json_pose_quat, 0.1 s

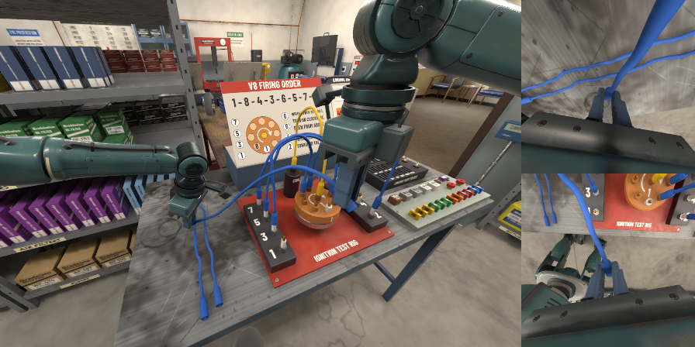R 324 -146 1159, -5 -2 -100, 57 -82 -1, 14. L 479 176 948, 7 24 -97, -97 25 -1, 14. Base. Camera 118 -4 1341, 83 -4 -55, -5 -100 0
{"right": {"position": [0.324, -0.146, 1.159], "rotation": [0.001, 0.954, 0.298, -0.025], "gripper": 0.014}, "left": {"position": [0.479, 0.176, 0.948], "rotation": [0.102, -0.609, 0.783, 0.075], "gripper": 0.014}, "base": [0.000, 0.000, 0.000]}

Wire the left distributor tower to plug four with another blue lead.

{"right": {"position": [0.325, -0.182, 1.161], "rotation": [-0.007, 0.952, 0.307, 0.001], "gripper": 0.000}, "left": {"position": [0.439, 0.149, 0.955], "rotation": [0.059, -0.662, 0.745, 0.050], "gripper": 0.000}}
